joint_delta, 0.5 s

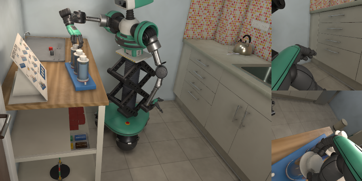R joints 104 22 -77 71 116 -80 -49, 540 15 1033, 2 -1 -100, -15 99 -2, 50, tips 15 14 124, 24 79 125, 6 80 125, -10 41 66, -21 40 59. L joints -8 32 -40 54 58 -101 -127, -112 350 508, -77 32 -55, 60 63 -48, 96, tips 15 12 123, 21 -106 124, 4 -106 125, -13 -107 122, -28 -104 102. Torso joints 206. Base. Camera 1288 1376 1532, -63 -62 -47, -74 66 12

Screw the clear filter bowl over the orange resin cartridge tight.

R516340503231556260124475t500513499i499494500m500493500r500500498l500500499 L497503501507501499503500 T499 B500500500
